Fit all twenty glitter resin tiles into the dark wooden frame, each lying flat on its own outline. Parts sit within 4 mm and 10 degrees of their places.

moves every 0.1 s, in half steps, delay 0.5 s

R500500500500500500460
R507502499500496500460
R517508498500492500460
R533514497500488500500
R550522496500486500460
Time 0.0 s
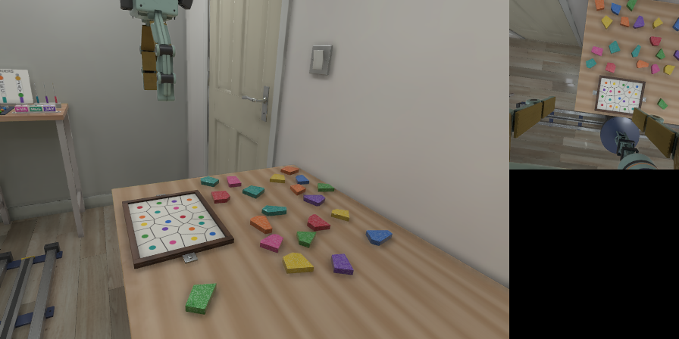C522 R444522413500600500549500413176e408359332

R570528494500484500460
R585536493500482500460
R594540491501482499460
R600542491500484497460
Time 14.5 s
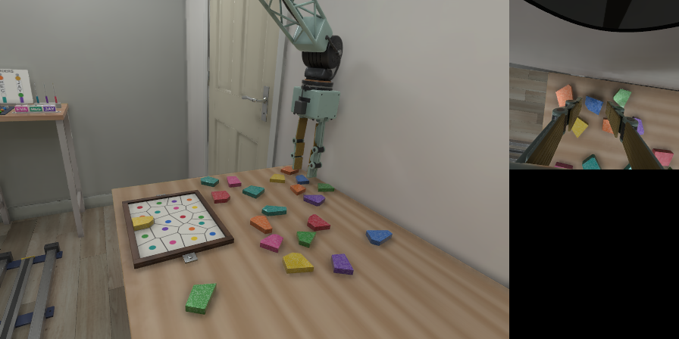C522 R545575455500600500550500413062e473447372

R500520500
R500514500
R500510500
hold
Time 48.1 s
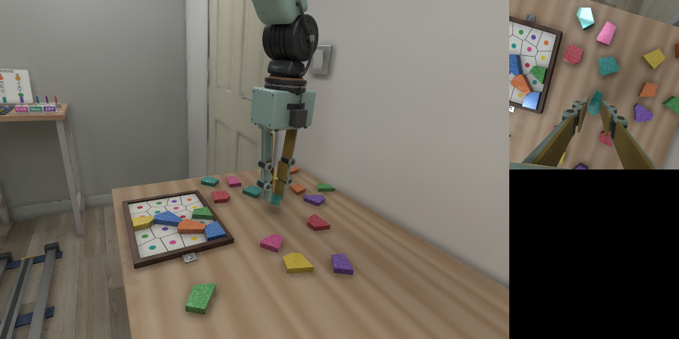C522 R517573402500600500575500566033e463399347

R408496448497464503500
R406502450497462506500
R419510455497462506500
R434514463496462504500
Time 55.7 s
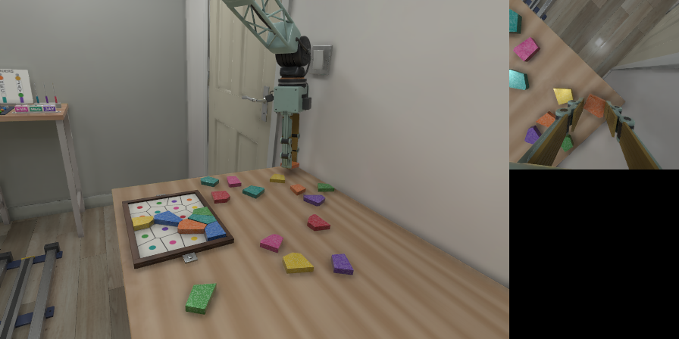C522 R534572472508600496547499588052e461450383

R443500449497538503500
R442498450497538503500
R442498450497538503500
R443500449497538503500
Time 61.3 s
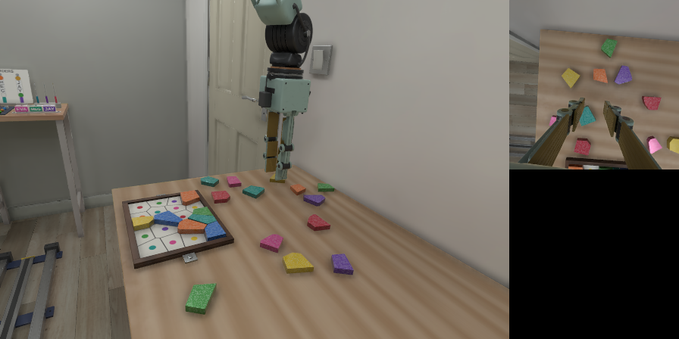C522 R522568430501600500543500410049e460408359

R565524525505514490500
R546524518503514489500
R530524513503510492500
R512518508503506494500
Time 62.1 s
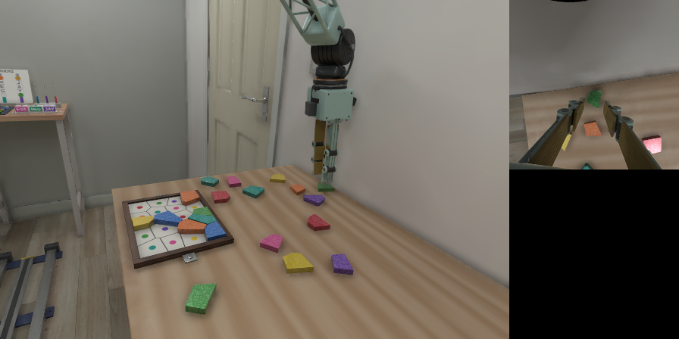C522 R556573442509600501522499402049e476435364

hold
hold
hold
R500510500
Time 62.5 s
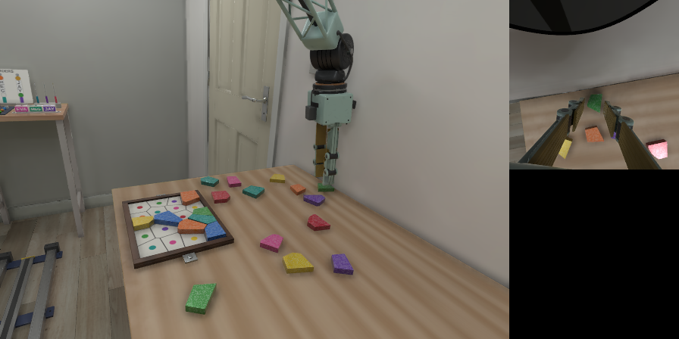C522 R558575443511599502520500402049e476437365

R500520500
R500524500
R500520500
R500514500
R500510500
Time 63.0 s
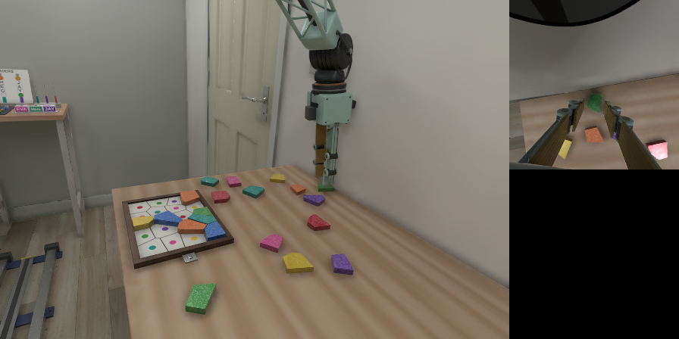C522 R558575443512599503520500402049e476436364

hold
hold
R500500500500500500486
hold
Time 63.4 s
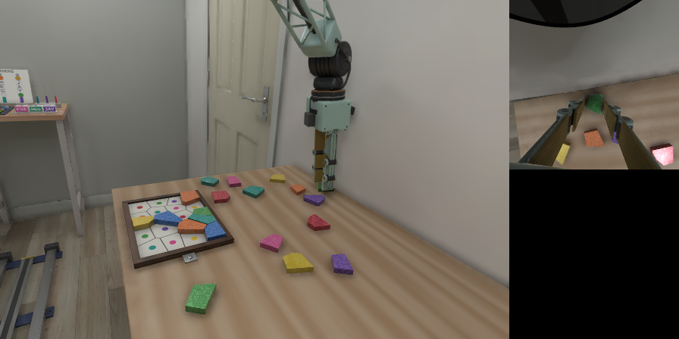C522 R558580443512599502520500402049e477439365

hold
hold
R500498500
R500490500
R499478499500498500500
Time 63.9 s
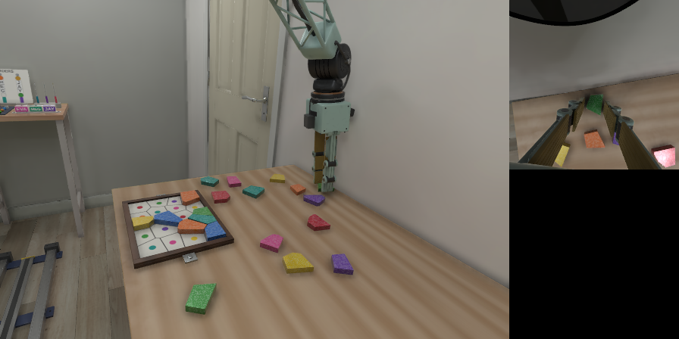C522 R558581443512599503520500402046e477440365

R494462497500490500500
R490452495500480500500
R482452492499470501500
R475460490499466501500
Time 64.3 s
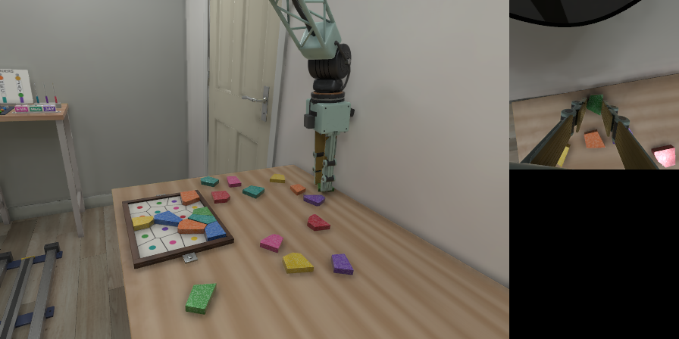C522 R558581443512599502520500402037e477439365

R467472487499464501500
R461480484500462500500
R457490482499462501500
R456496483500464503500
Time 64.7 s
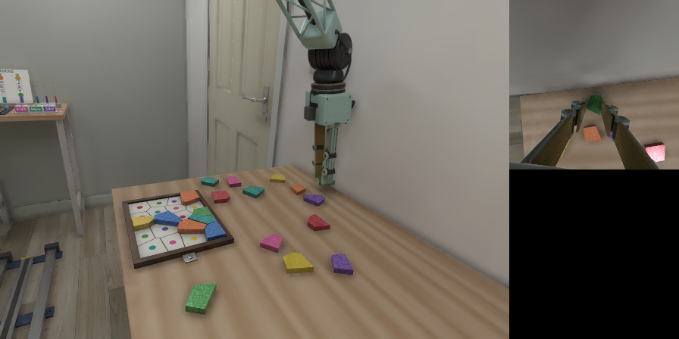C522 R556572442512599504531500405037e474431363

R456500483500464503500
R456500481499464501500
R456498483499464501500
R454500482497464503500
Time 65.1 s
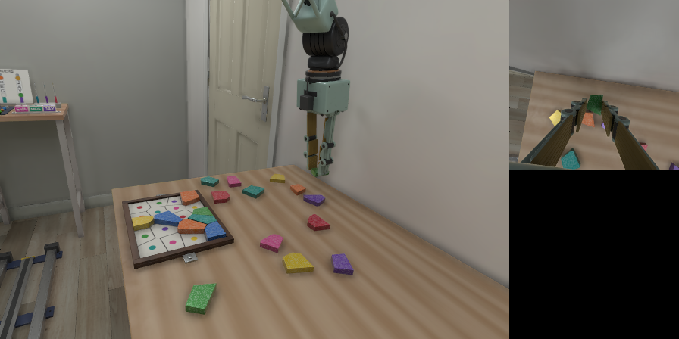C522 R548566439511599507556500417037e470420359

R456500481497462503500
R457500482500462503500
R457500482500464503500
R457498482499464501500
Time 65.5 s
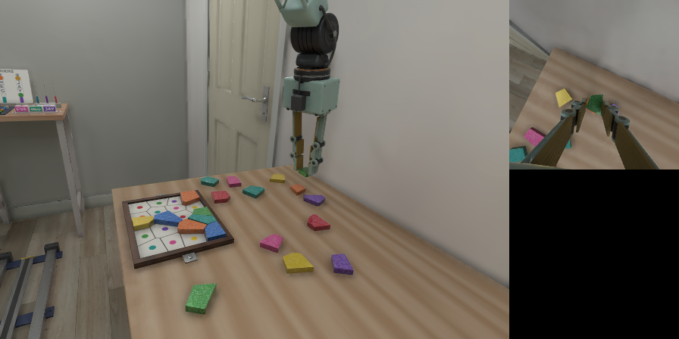C522 R540566435509599510574500433037e467414357

R456498483499464501500
R457500482497464503500
R456500481498462504500
R456500483500462503500
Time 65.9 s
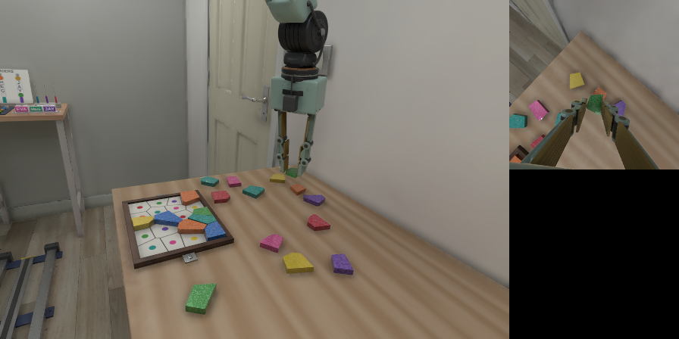C522 R530566432506599511590499457037e464407355

R457500482499464501500
R456500483499464501500
R456498483499462501500
R456500483500462503500
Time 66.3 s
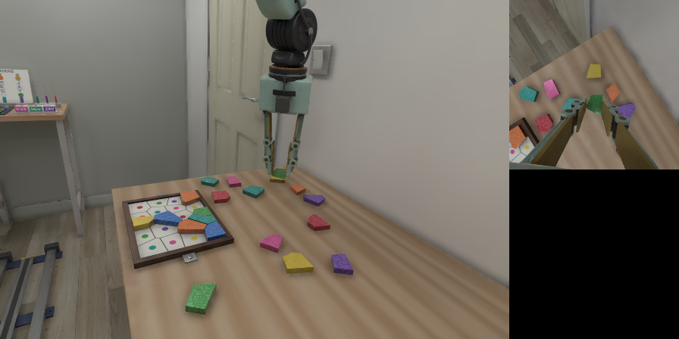C522 R520566427503599512599499487037e459401353

R456502483498464504500
R457500482497464503500
R456498483499464501500
R456498483499464501500
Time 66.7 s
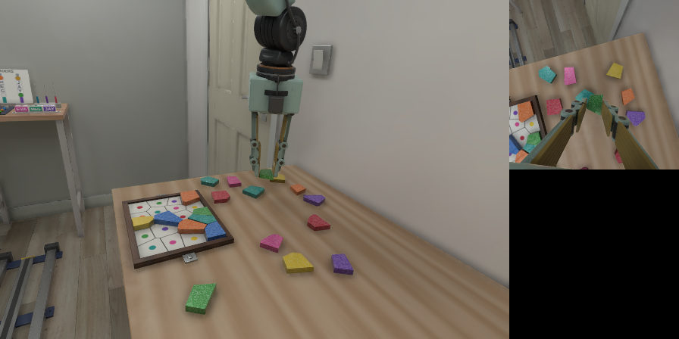C522 R510566424499599512599499516037e456397351

R457500482499464501500
R457502482499462501500
R456500483500462503500
R456498483500464503500
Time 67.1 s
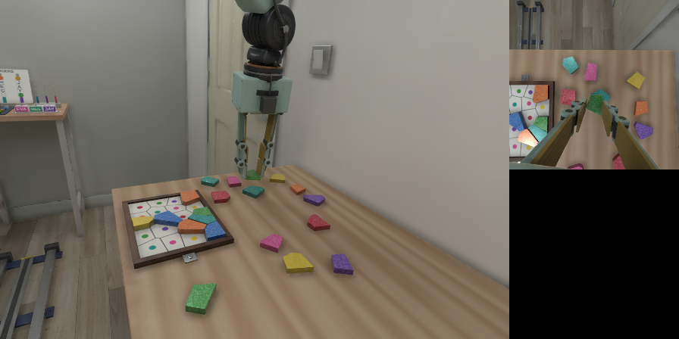C522 R501566420496599511592499539037e454395351

R456500483499464501500
R456500483499462501500
R456502483499462501500
R456500483497464503500
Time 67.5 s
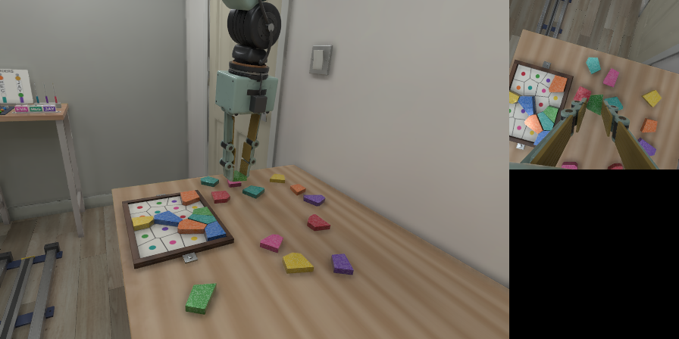C522 R491566416493599509575499566037e449391350

R454498485499464501500
R460498485499466501500
R474500489499478501500
hold
